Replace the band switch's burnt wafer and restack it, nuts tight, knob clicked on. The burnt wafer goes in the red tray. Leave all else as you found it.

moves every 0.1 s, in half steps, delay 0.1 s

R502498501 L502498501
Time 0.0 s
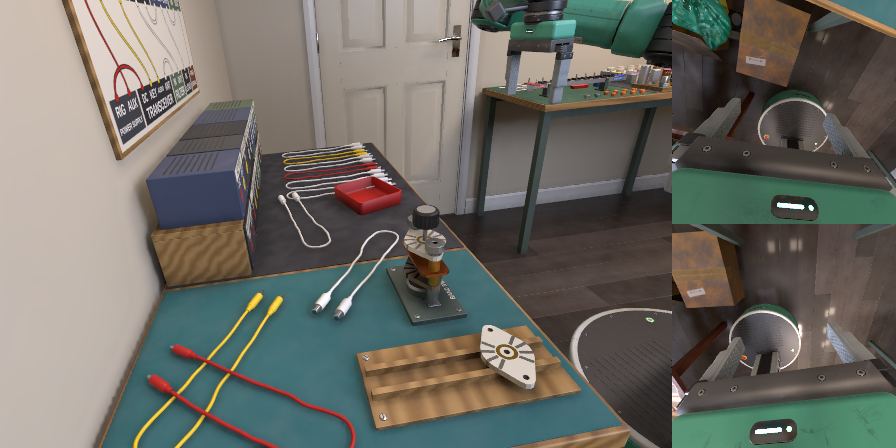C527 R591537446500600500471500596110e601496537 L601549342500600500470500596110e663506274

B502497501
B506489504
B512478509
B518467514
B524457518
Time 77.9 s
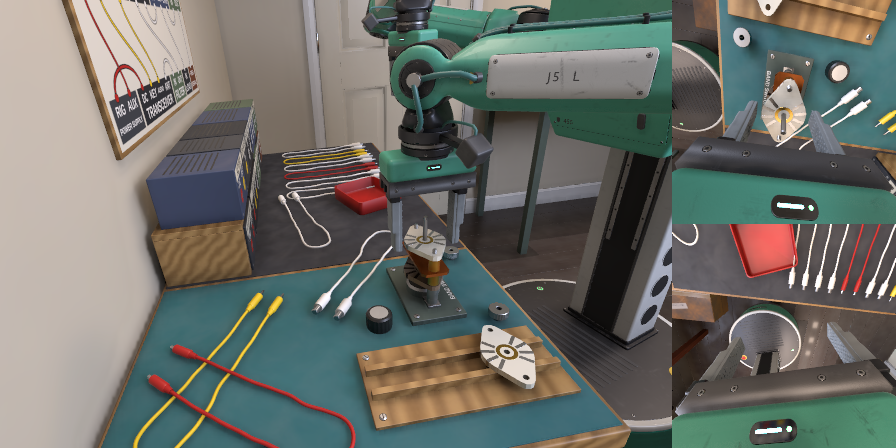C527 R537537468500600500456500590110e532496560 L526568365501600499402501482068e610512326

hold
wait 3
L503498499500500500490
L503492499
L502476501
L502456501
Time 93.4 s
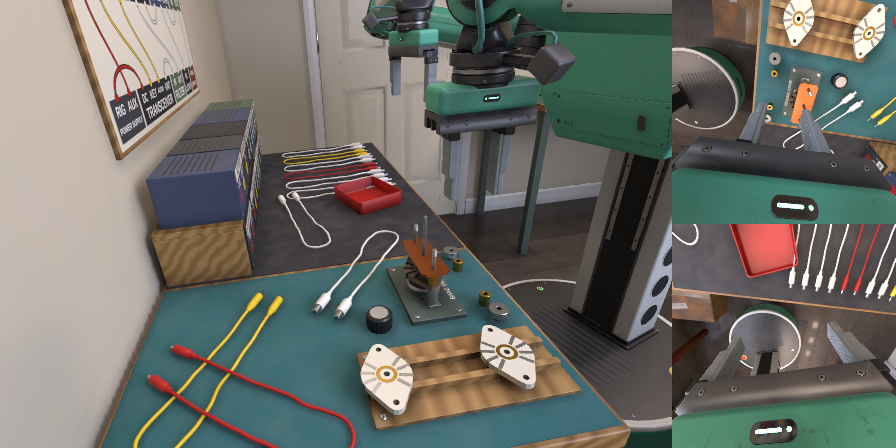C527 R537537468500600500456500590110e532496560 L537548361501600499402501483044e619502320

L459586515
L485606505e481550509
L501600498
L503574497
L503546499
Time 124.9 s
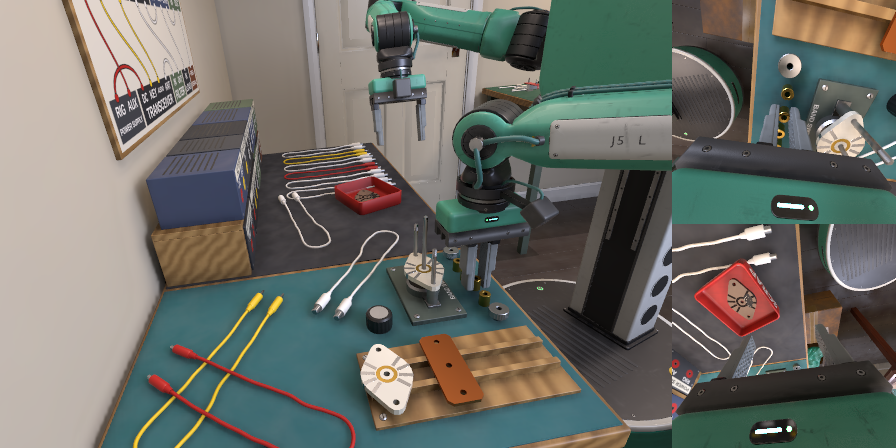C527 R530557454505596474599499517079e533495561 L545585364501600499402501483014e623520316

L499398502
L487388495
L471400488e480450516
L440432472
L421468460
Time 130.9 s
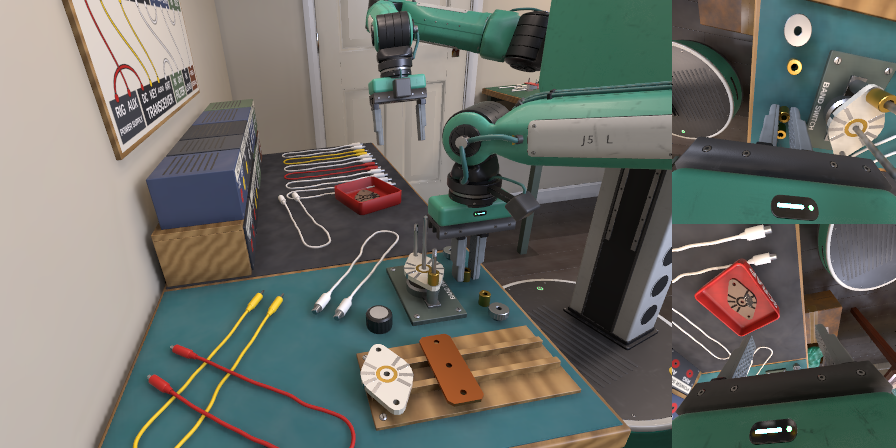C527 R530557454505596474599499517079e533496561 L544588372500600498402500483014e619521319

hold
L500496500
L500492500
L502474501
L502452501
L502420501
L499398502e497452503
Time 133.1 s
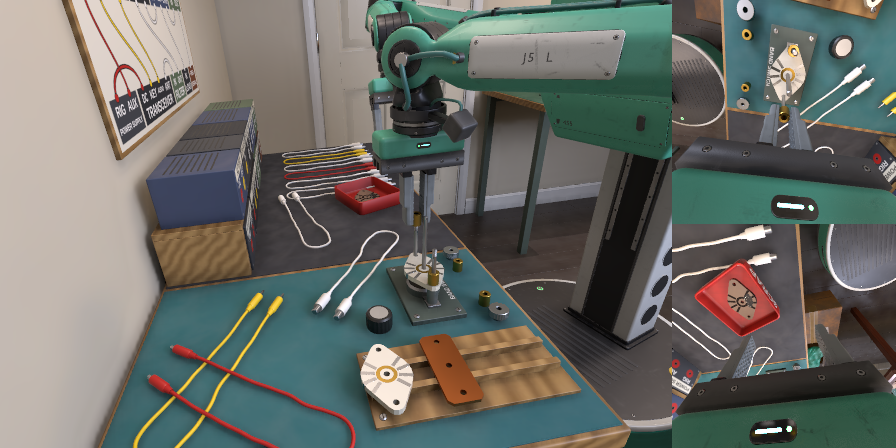C527 R530557454505596474599499517079e533495561 L525564374501600499402501483014e606509329

L503530499
L503546499
L503554499e500524500
L503546499
L503528499
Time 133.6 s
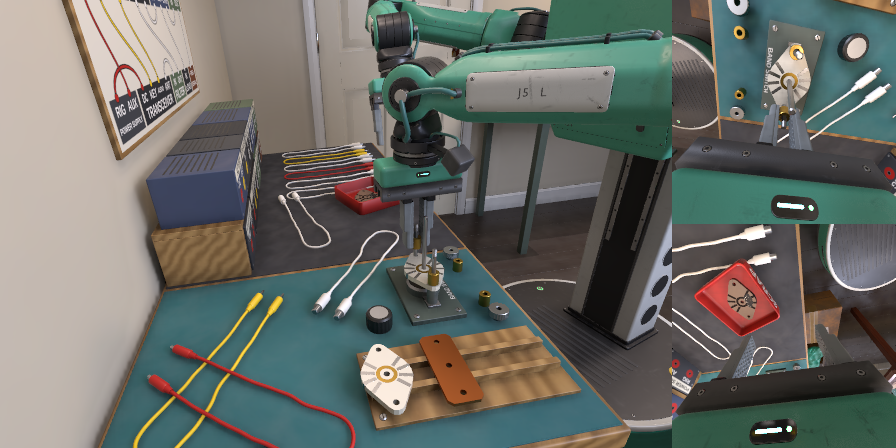C527 R530557454505596474599499517079e533495561 L525575374501600499402501483014e606514329

L503510499
L503502499
hold
hold
L503498499
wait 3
L503498499500500500511
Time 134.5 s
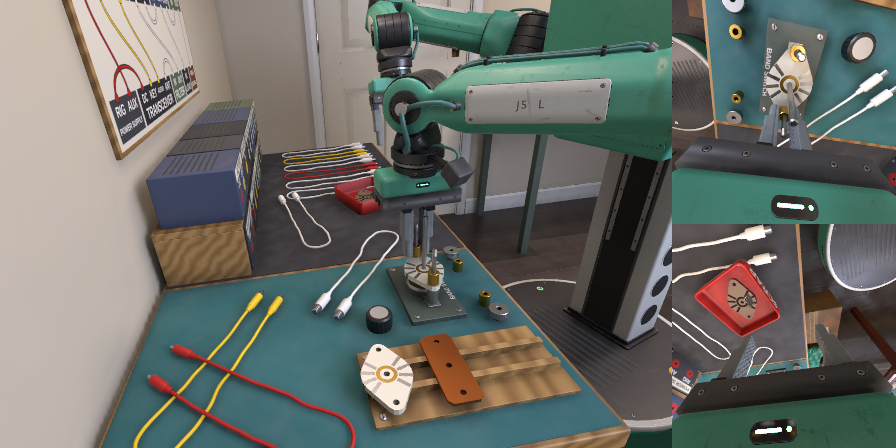C527 R530557454505596474599499517079e533496561 L525577374501600499402501483014e606516329

hold
hold
hold
L502492501
L502474501
L502446501
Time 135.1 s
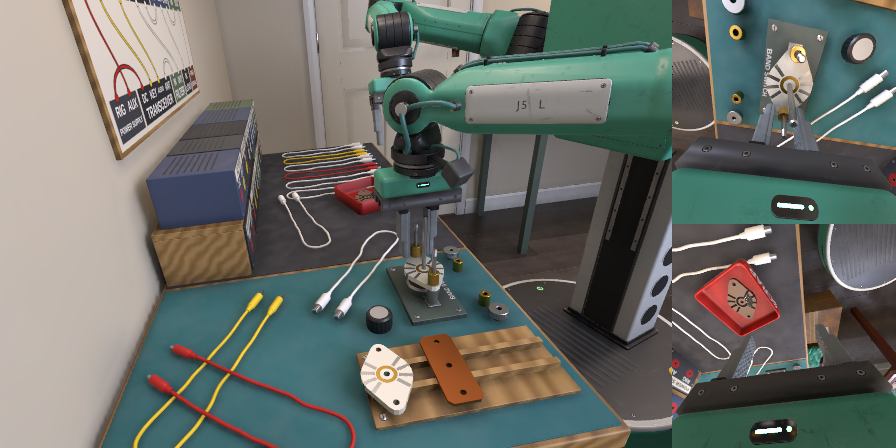C527 R530557454505596474599499517079e533496561 L525577374501600499402501483025e606516329

L502416501500500500503
L503402493500500500508
L502404475e510452498
L504438450500500500504
L504492424
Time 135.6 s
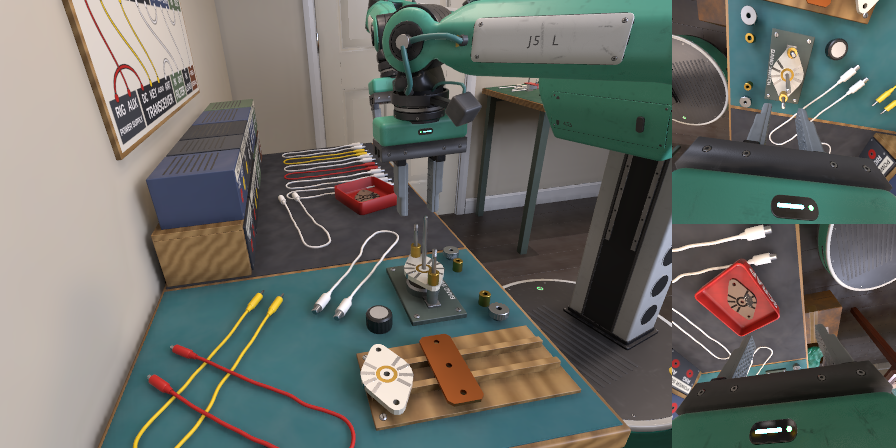C527 R530557454505596474599499517079e533496561 L525557372501600499402500483033e607506329

L505536406500500500504
L505556400
L506556403500500500504
L508558404e524530480
L506556405499500502503e522524483
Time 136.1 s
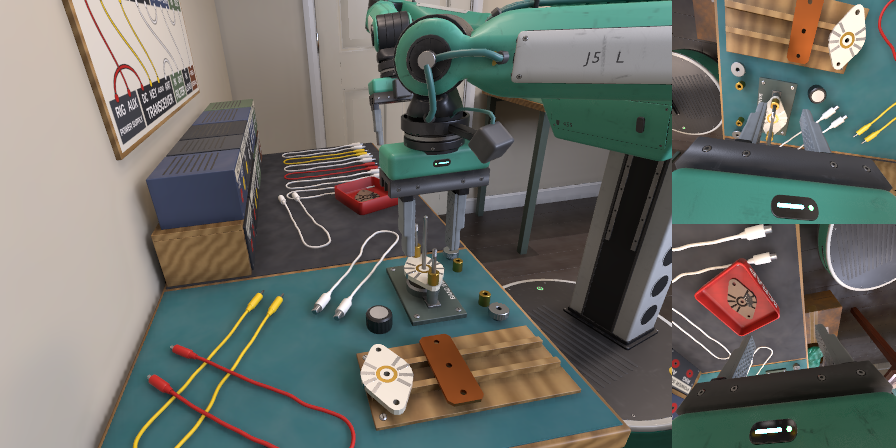C527 R530557454505596474599499517079e533496561 L526564349501600499402501483045e614511322

L506554403e514526487
L504554413e511530489
L504548445e503522497
L505540474
L500516494
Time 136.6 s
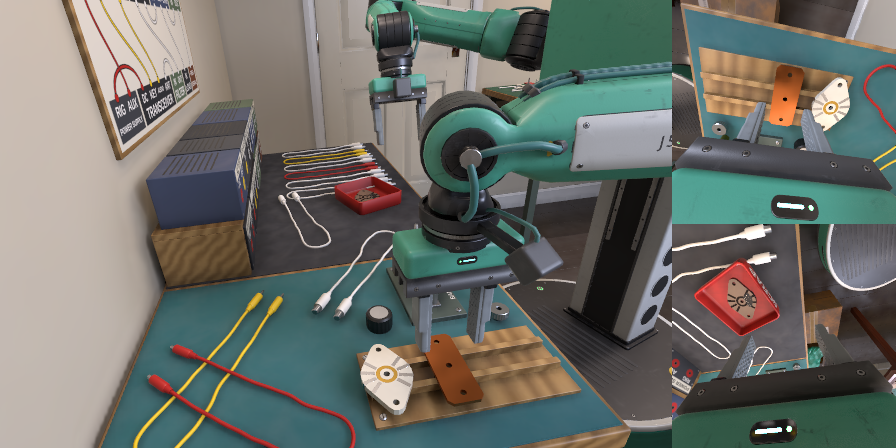C527 R530557454505596474599499517079e533496561 L527579327501600499402501483048e619517319

L503502499500500500503
hold
L502498501
hold
hold
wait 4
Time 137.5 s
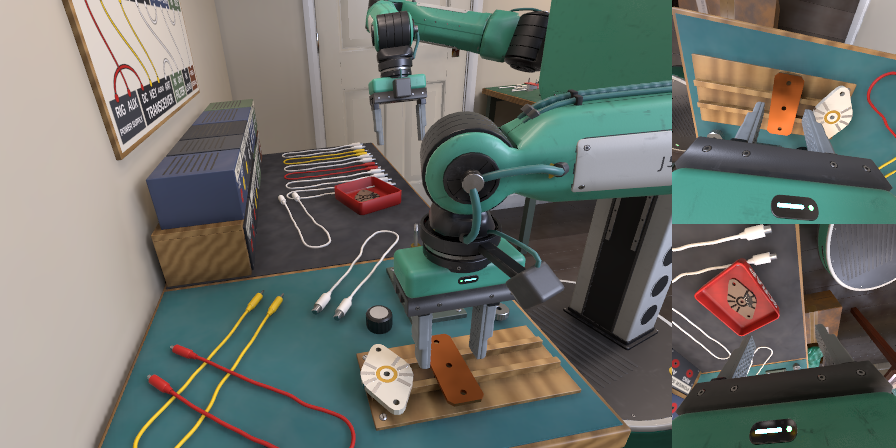C527 R530557454505596474599499517079e533496561 L527581326501600499402501483051e619518319

L501496503
hold
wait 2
L502508501
L502516501
L502520501
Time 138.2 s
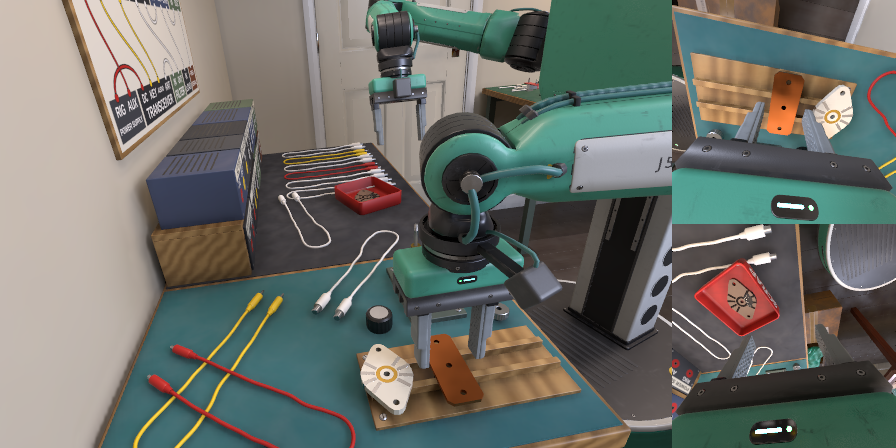C527 R530557454505596474599499517079e533496561 L527582326501600499402501483051e619518319

L502516501
L502510501
hold
hold
L502498501497500501476
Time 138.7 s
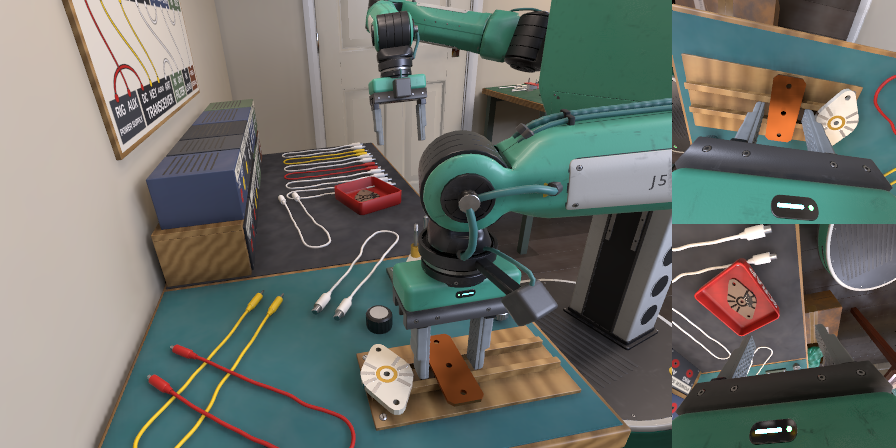C527 R530557454505596474599499517079e533496561 L527585326501600499402501483051e619520319

hold
L502498501500500500500
hold
hold
L502496501
L502492501
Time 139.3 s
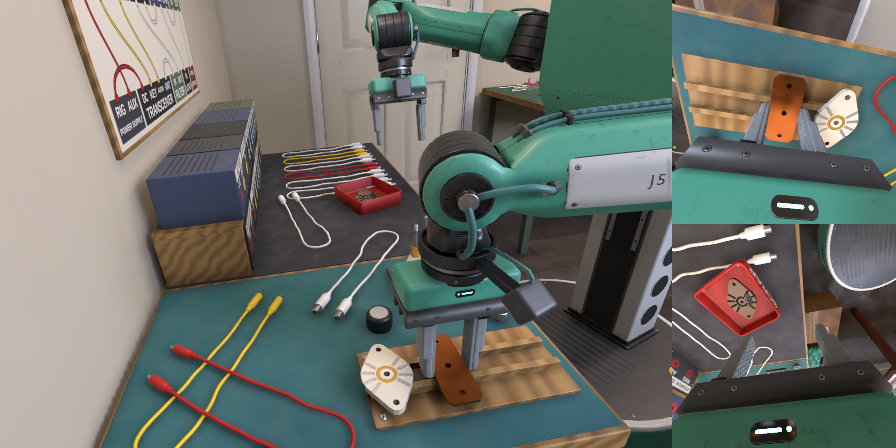C527 R530557454505596474599499517079e533496561 L527585326501600498402500483038e619520319

L502474501
L502450501
L502418501
L503394503e494452504
L501382513e492446508
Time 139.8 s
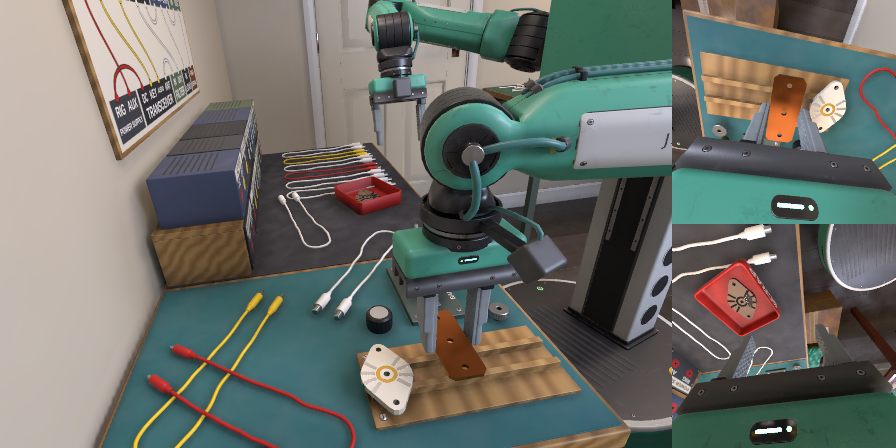C527 R530557454505596474599499517079e533496561 L526573326501600499402500483038e619517319

L501388529e491446511
L502408557
L502432583
L501460605
L502482614
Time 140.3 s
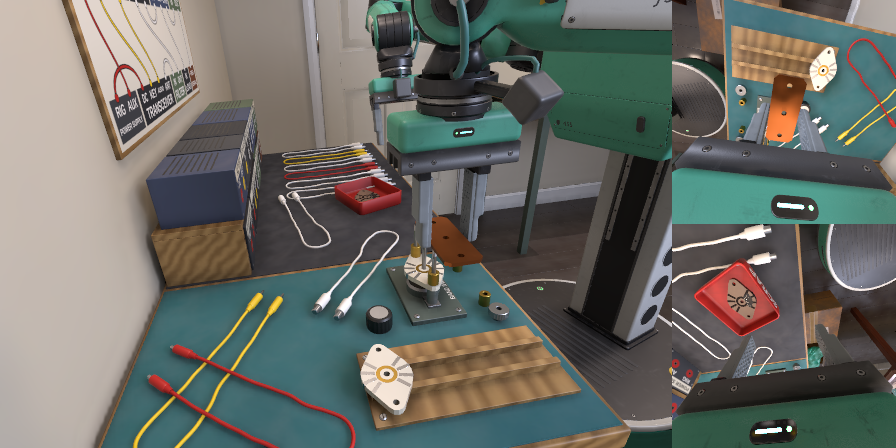C527 R530557454505596474599499517079e533496561 L526550340501600498402500483038e617504321

L503502616e468498525
L503514606e468502525
L503528571e475512518
L502536536e483520510
L502528510e495516502
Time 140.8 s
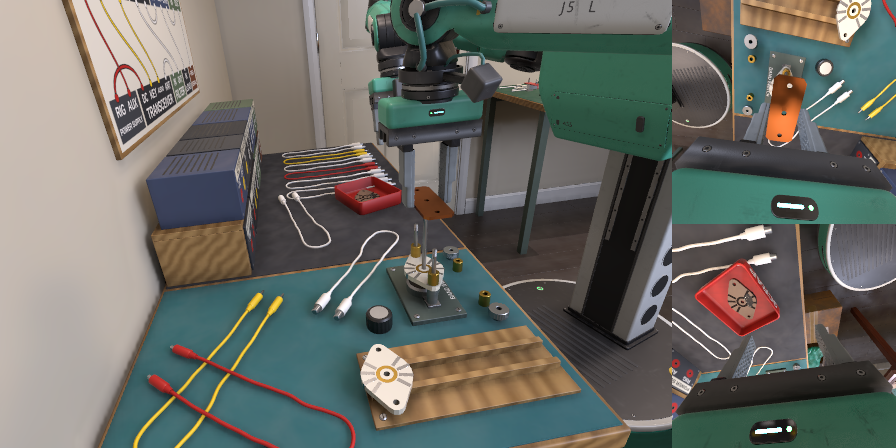C527 R530557454505596474599499517079e533496561 L526553365501600498402500483038e611504326

hold
hold
hold
L504504500498500499500
L504510500496500498500
L502512501
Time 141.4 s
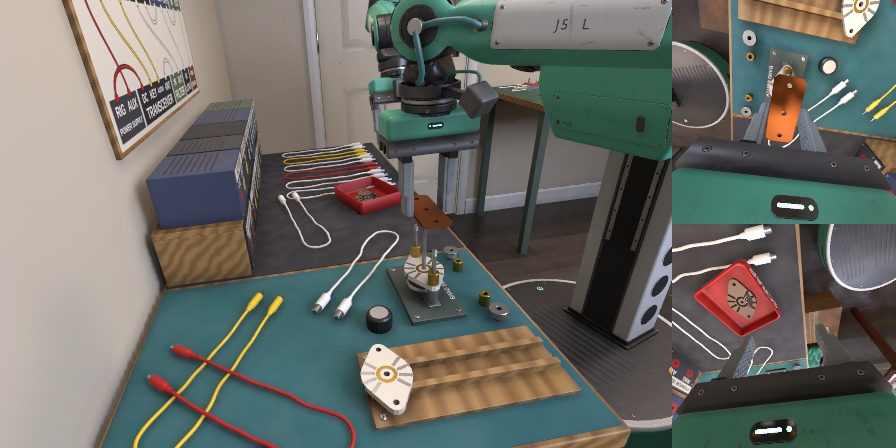C527 R530557454505596474599499517079e533496561 L526556365501600498402500483038e610506326

L502514501
L503524499
L503534499
L503532499
L503528499
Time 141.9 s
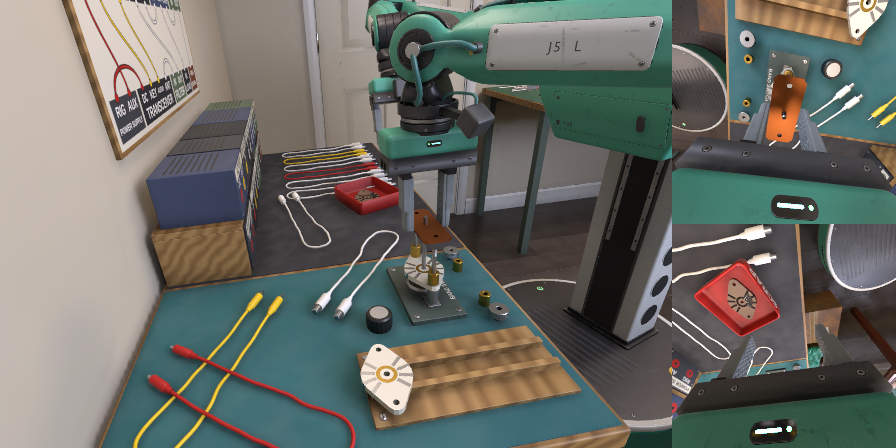C527 R530557454505596474599499517079e533496561 L526562365501600497402501483038e610508326

L503530499
L503540499
L503538499
L503528499e494510504
L503514499
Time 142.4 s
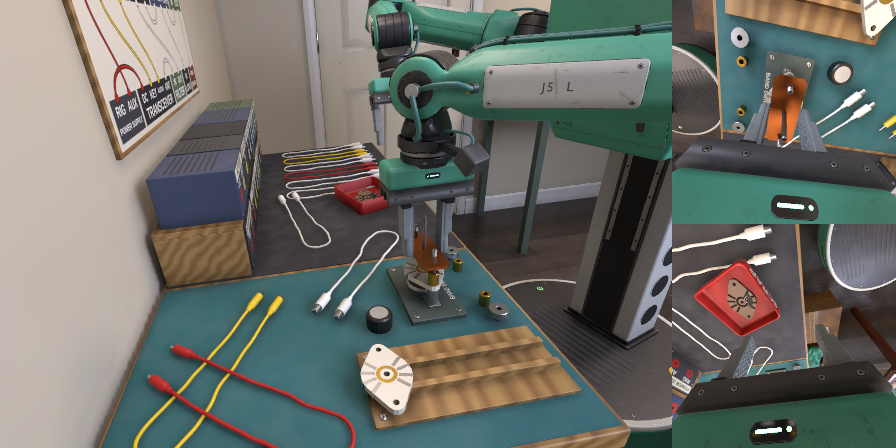C527 R530557454505596474599499517079e533496561 L526572365501600497401501483038e610514326

hold
hold
hold
L503498499500500500500
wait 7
L503498499500500500510
hold
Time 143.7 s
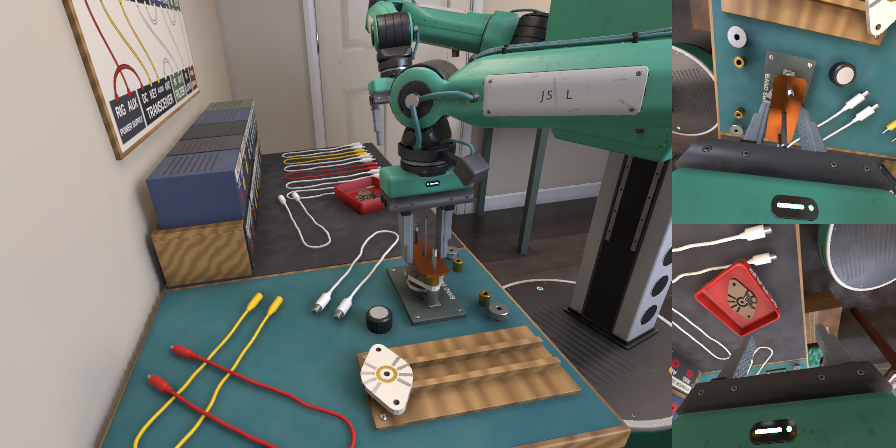C527 R530557454505596474599499517079e533496561 L526574365501600497402501483038e610514326

hold
L502498501
hold
L502486501
L502470501
L502440501
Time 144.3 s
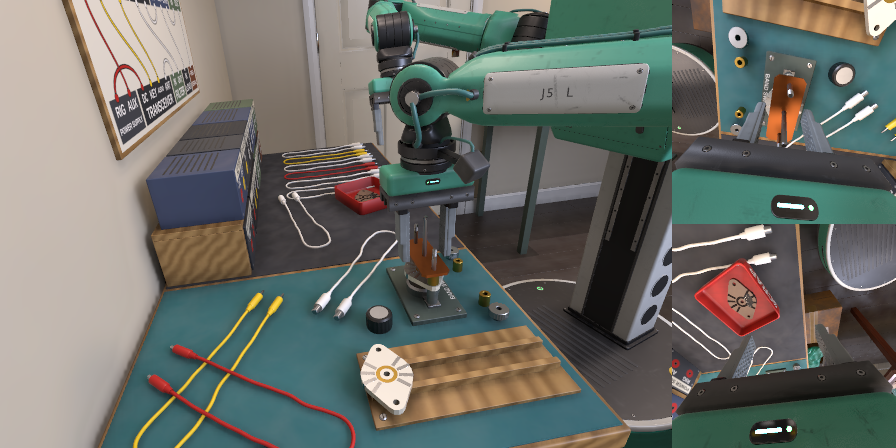C527 R530557454505596474599499517079e533496561 L526572365501600497402501483048e610513326

L502412501500500500497
L502394501e499448508
L504388502500500500497
L522396494
L551416482500500500496
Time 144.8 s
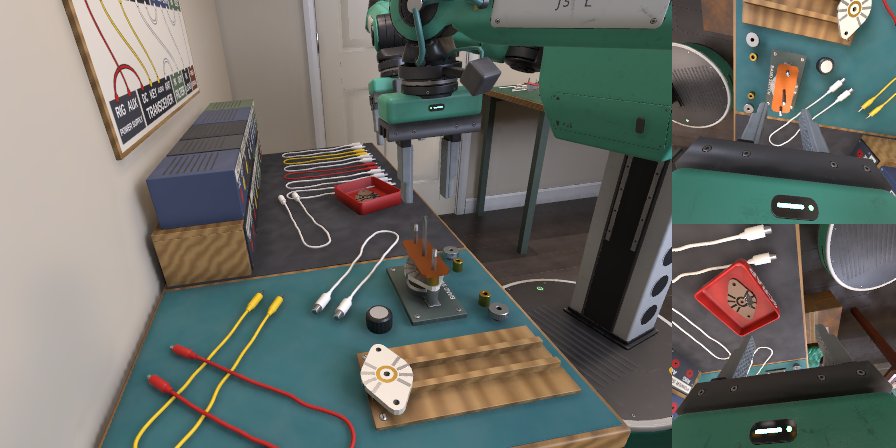C527 R530557454505596474599499517079e533496561 L527548365501600497402501483042e610503327

L575454471
L589494464502500501497
L576540469e565522454
L550578480501500498497e542538468
L523602492501500498500e519546482
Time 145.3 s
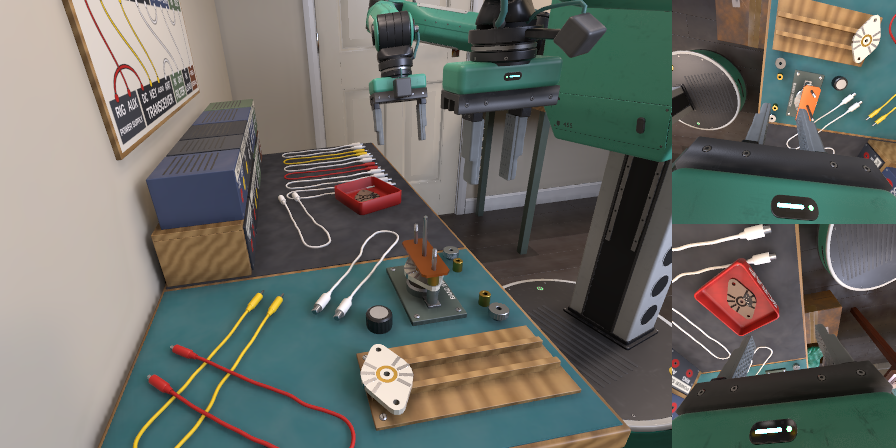C527 R530557454505596474599499517079e533496561 L545546358500600498402500483032e625500317

L508610497501500498497e507550490
L503608499e497550497
L504610500e500554496
L503590499502500501500e496546500
L503570499e498534499
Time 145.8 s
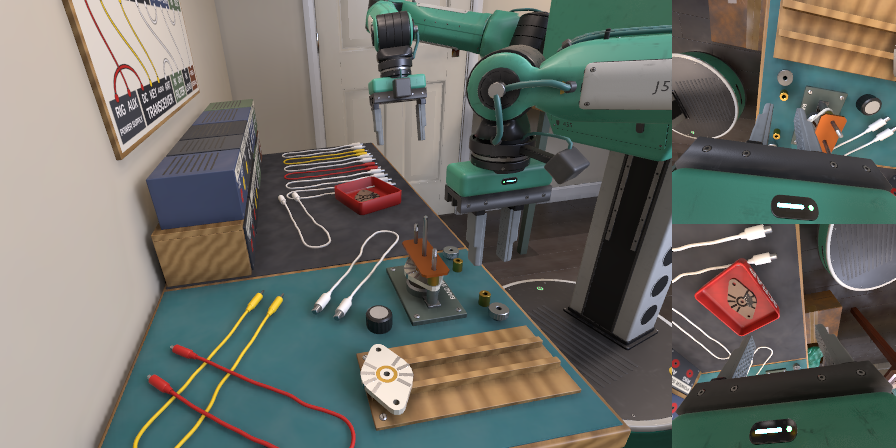C527 R530557454505596474599499517079e533496561 L546574357501600498402501483029e627513314

L502540501
L502512501499500502500
hold
hold
L502500501
L502510501
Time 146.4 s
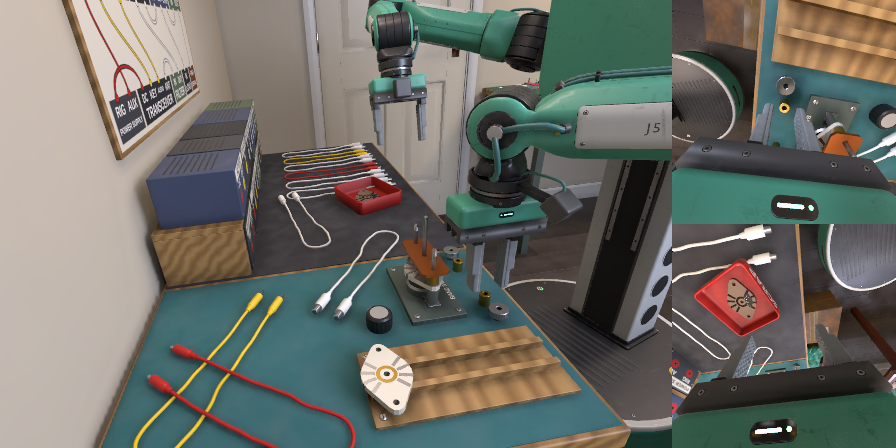C527 R530557454505596474599499517079e533496561 L546581357501600499402501483029e627517314

L500524500
L500530500
L502526501
L502516501
L502504501
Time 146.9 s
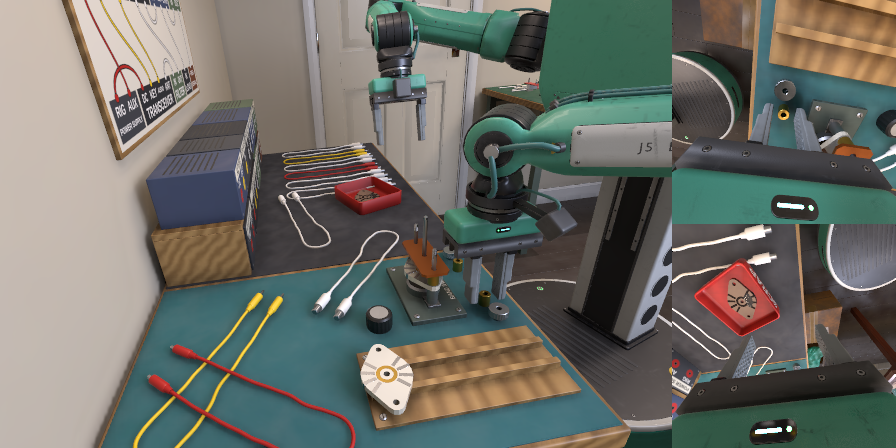C527 R530557454505596474599499517079e533496561 L546587357501600499402501483029e627520314

hold
L502496501502500501478
hold
hold
hold
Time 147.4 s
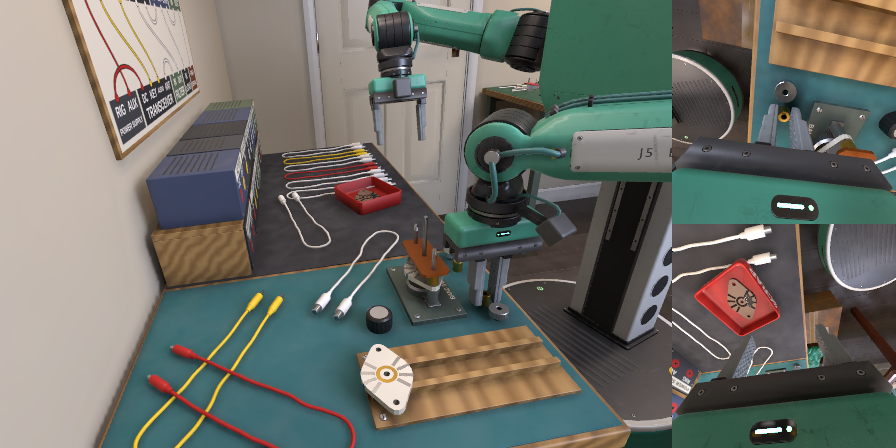C527 R530557454505596474599499517079e533496561 L546588357501600499402501483014e627521314

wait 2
L502492501
L502474501
L502452501
Re499502497 L502422501e497462501
L499398502
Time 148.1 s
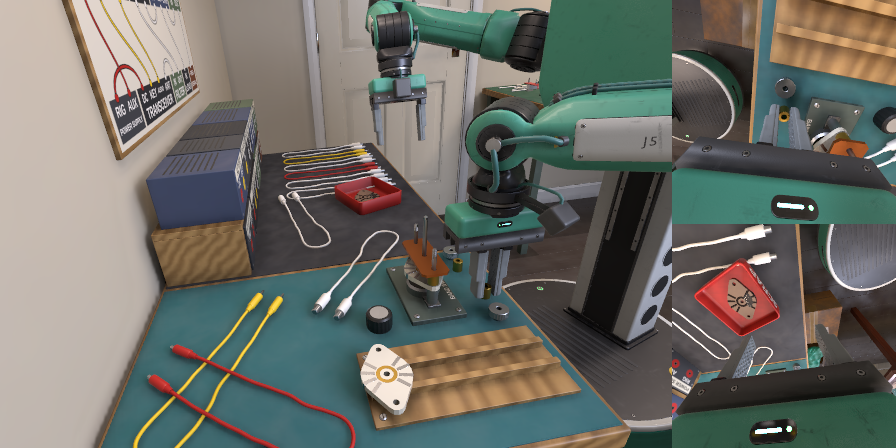C527 R530557454505596474599499517079e533496561 L546583357501600499402500483014e627519314

L487388501
L470400498498500499500
L437432495
L412470493e431486545
L424506494e440502540
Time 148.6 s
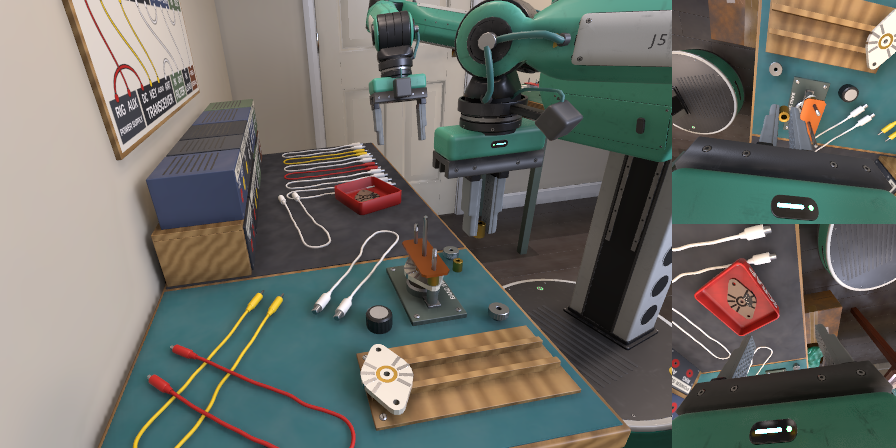C527 R530557454505596474599499517079e533496561 L539559357501600499402500483014e622508317

L456524497e466512523
L486522498e485510511
hold
L502500501
hold
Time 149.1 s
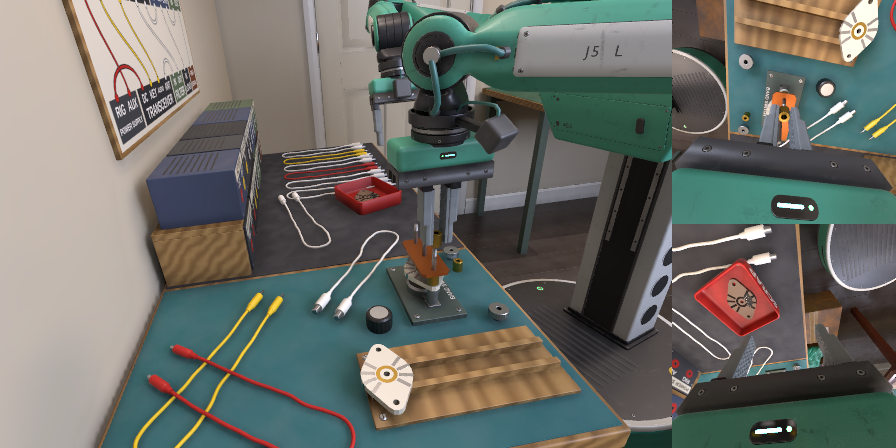C527 R530557454505596474599499517079e533496561 L528562356501600499402501483014e614509323

hold
hold
L503500499
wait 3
L503504499
L503510499
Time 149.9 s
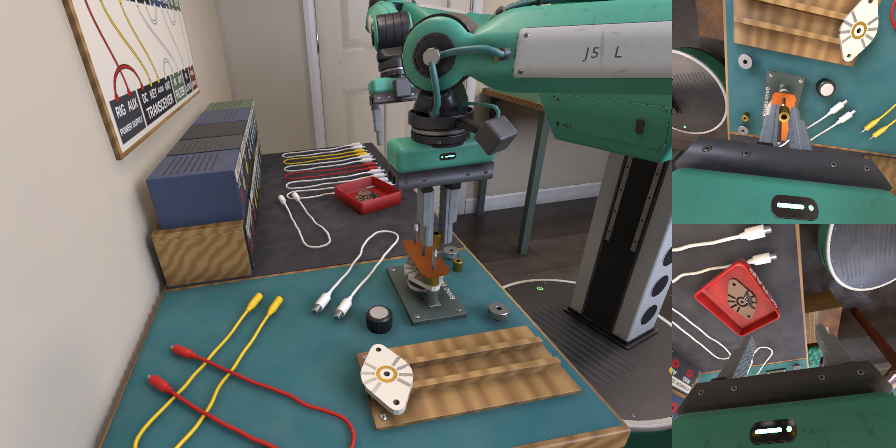C527 R530557454505596474599499517079e533496561 L528562356501600499402500483014e614509323

L503512499
L503512499
L503524499
L503536497
L502534496
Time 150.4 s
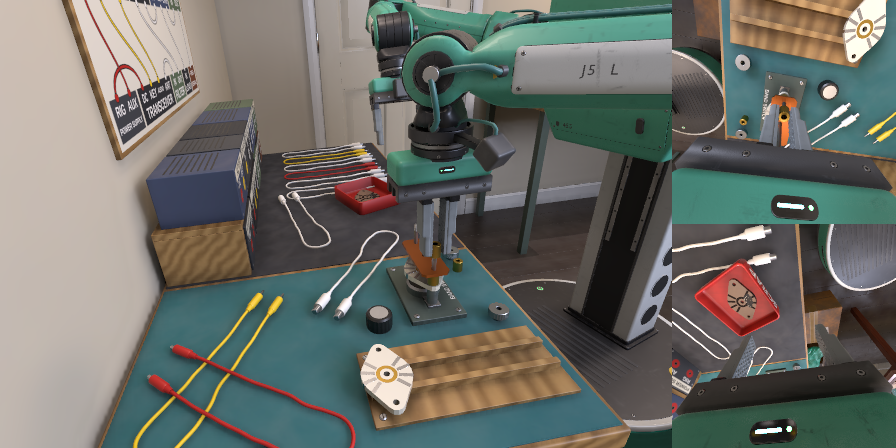C527 R530557454505596474599499517079e533496561 L528567356501600499402501483014e614511322

L503524497
L503514497
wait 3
L503498499500500500500
hold
hold
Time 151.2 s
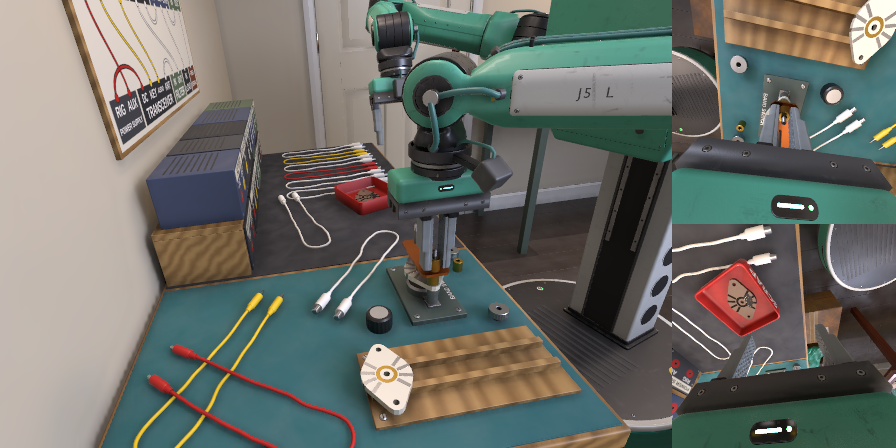C527 R530557454505596474599499517079e533496561 L528571356501600499401500483014e614514322

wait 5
L503498499500500500512
hold
L502498501
hold
L502494501
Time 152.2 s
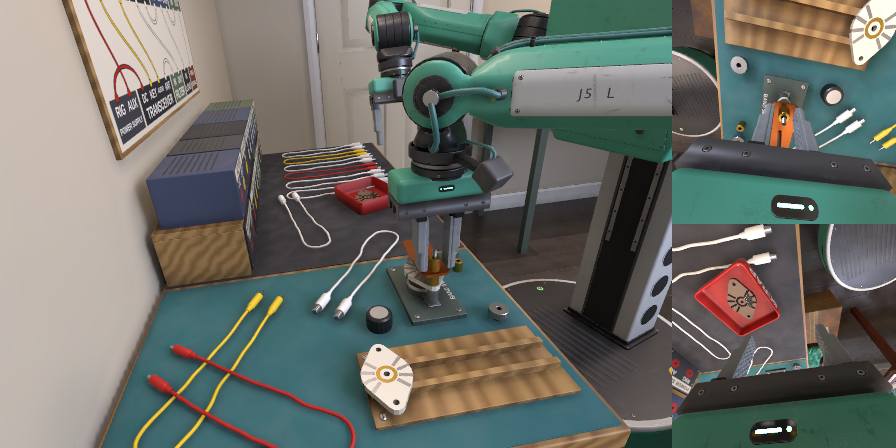C527 R530557454505596474599499517079e533496561 L528571356501600499402501483026e614514322

L503476499
L503452499
L503420503
L509404515
L530420547e500460504
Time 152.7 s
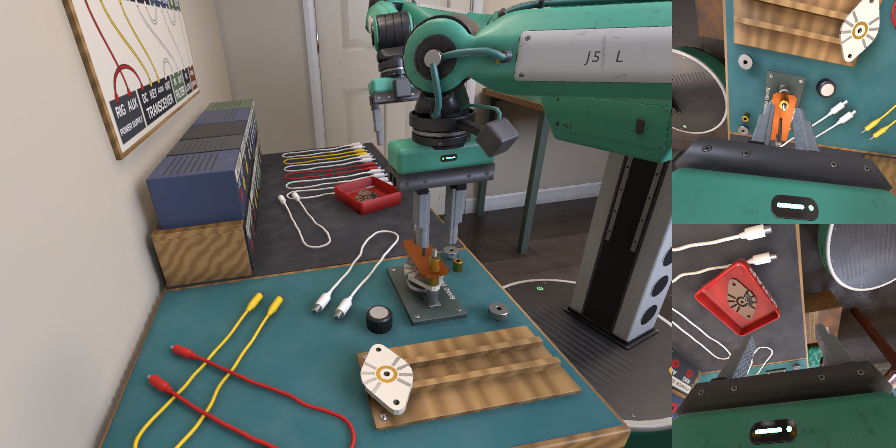C527 R530557454505596474599499517079e533496561 L528560356501600499402500483026e615510322

L550456576e504472502
L561488591
L558514588
L544554564
L526590535
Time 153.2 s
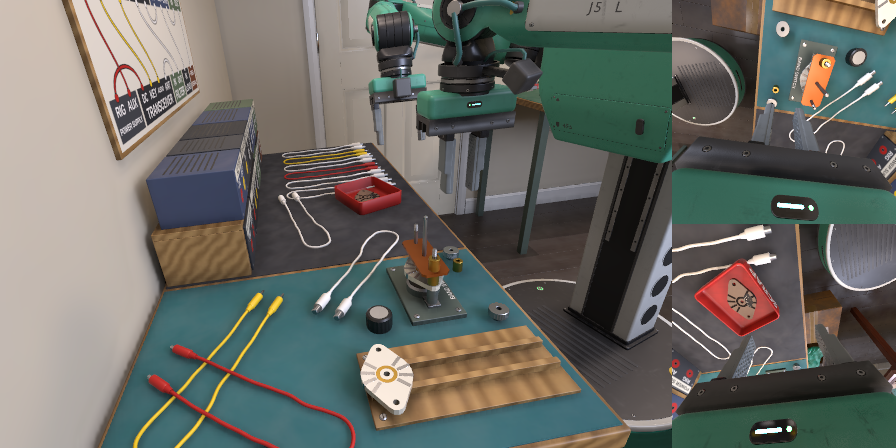C527 R530557454505596474599499517079e533496561 L540554376500600498401500483026e616504322

L512612512e494554498
L506608502e496550498
L504588500e498540499
L503560499
L501530498
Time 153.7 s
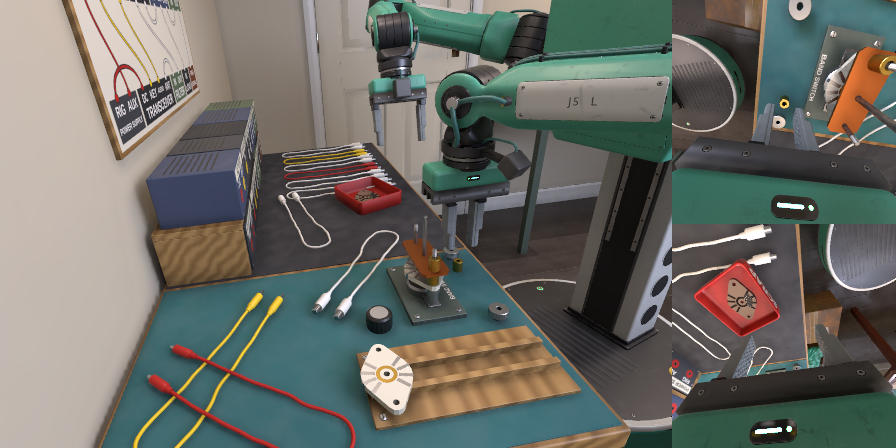C527 R530557454505596474599499517079e533496561 L543579378501600499401501483026e615516322

hold
hold
L502500501
L502510501
L502524501
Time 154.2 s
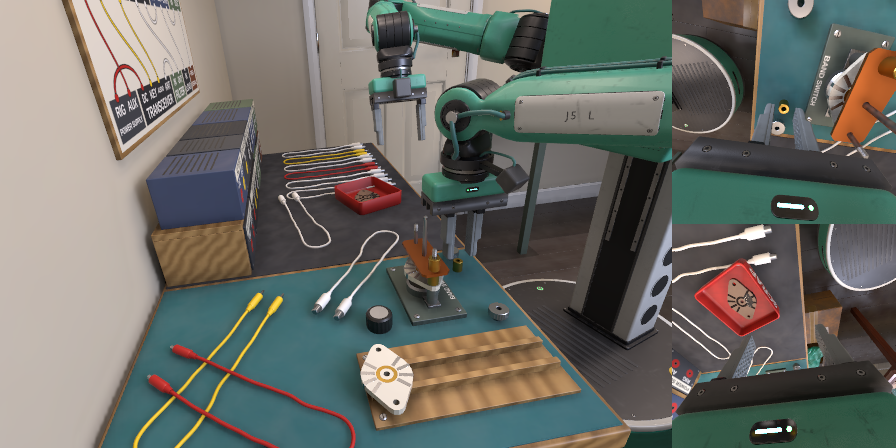C527 R530557454505596474599499517079e533496561 L542582378501600499401500483026e615518322

L502530501
L502526501
L502514501
hold
hold
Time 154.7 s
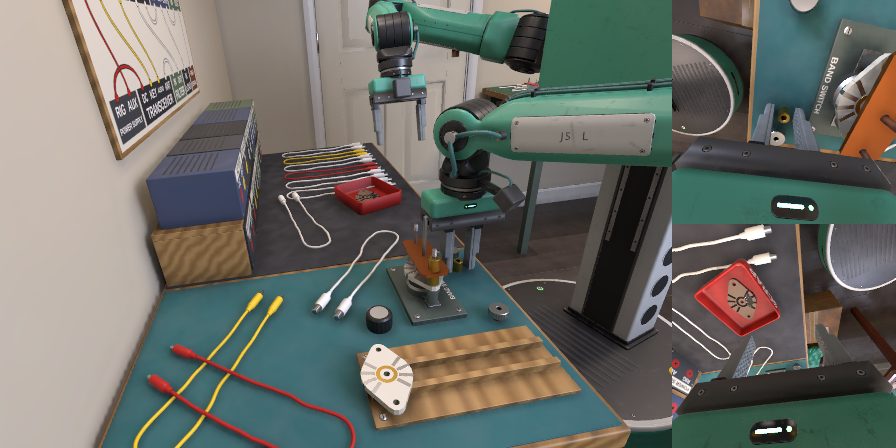C527 R530557454505596474599499517079e533496561 L542588378501600499401501483026e615521322

L503498499500500500482
hold
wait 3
L502496501
L502492501
L502474501
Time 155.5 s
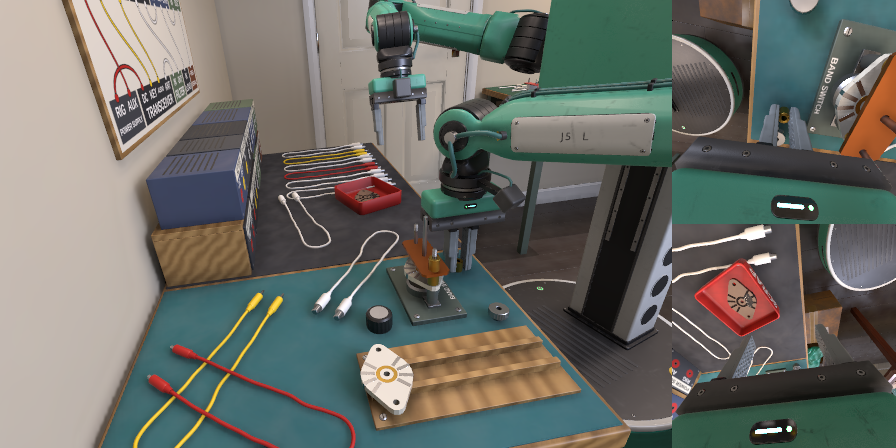C527 R530557454505596474599499517079e533496561 L542588378501600499402501483014e615521322

L502452501
L502422501
L500398500e496448505
L488390497e492442509
L470398494
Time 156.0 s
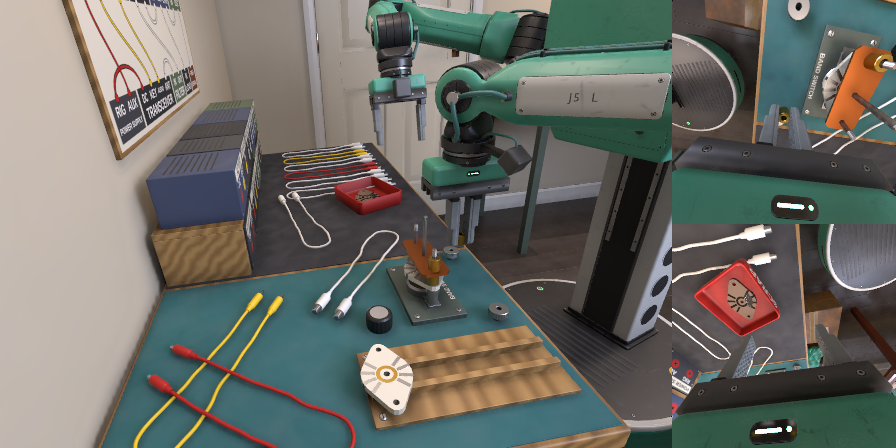C527 R530557454505596474599499517079e533496561 L542573378501600499401500483014e615514322

L439430485
L417472476
L429508479
L458524487
L485520494
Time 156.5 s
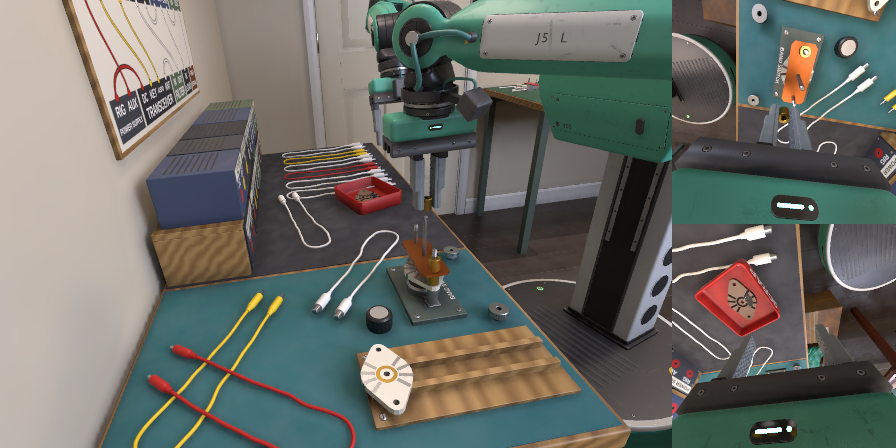C527 R530557454505596474599499517079e533496561 L527559374502600499402501483014e607508329

hold
L501500498
hold
L502500501
L502506501
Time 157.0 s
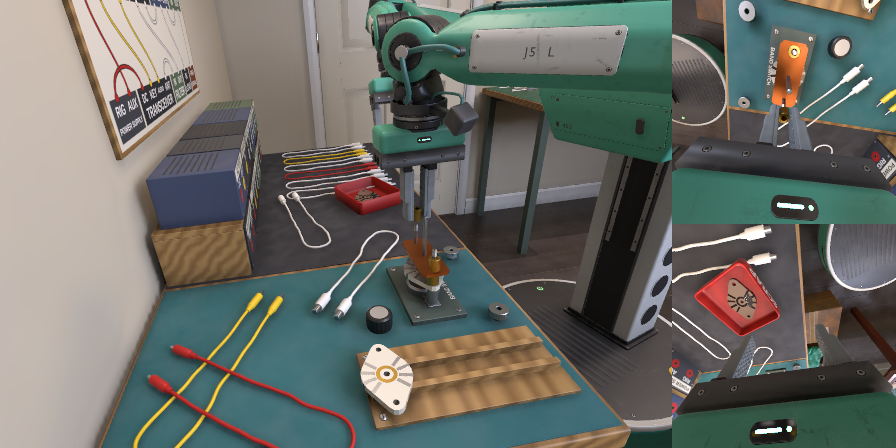C527 R530557454505596474599499517079e533496561 L525562374501600499402501483014e606510330

L503510499
L503512499
L503512499
L503522499e500506500
L503534499
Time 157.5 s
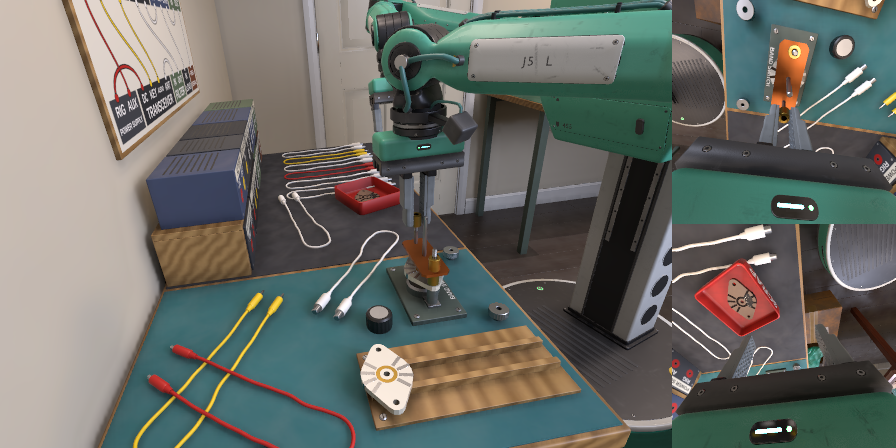C527 R530557454505596474599499517079e533496561 L525565374501600499401501483014e606511329

L503534499
L503528499
hold
L503502499
hold
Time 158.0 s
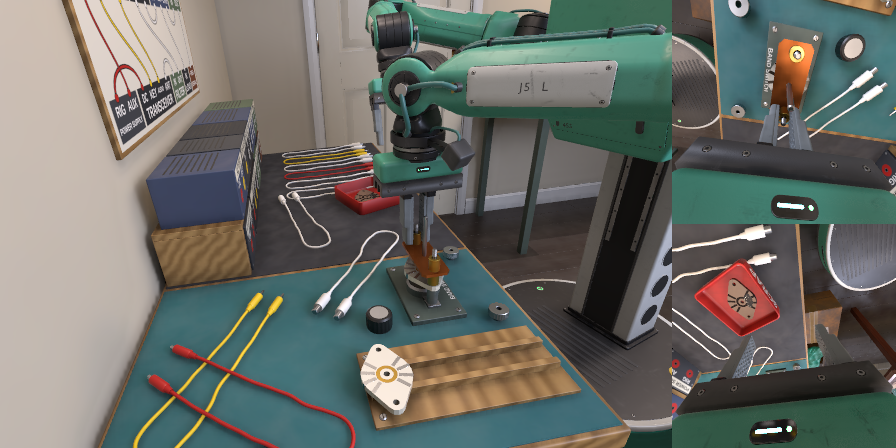C527 R530557454505596474599499517079e533496561 L525572374501600499401501483014e606514329

hold
L503500499500500500511
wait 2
L502498501
L502486501
L502466501
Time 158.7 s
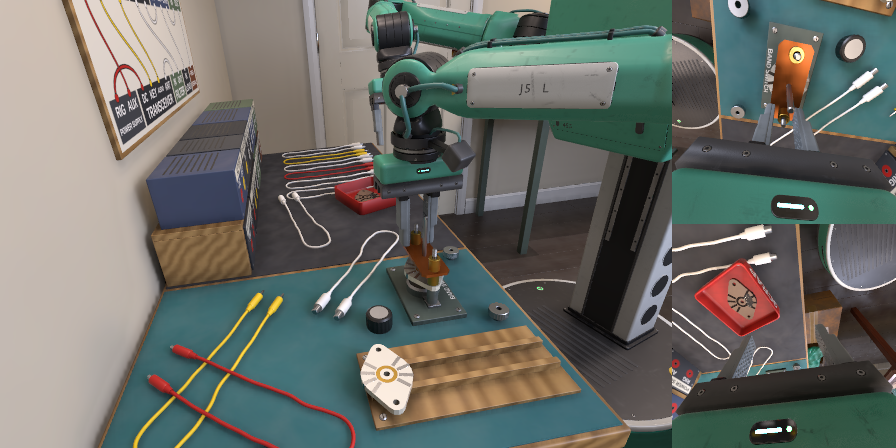C527 R530557454505596474599499517079e533496561 L525572373501600499401501483025e606514329

L501436498500500500505
L500408496
L493408475500500500510e500456506
L483434438e504466502
L474464407500500500505
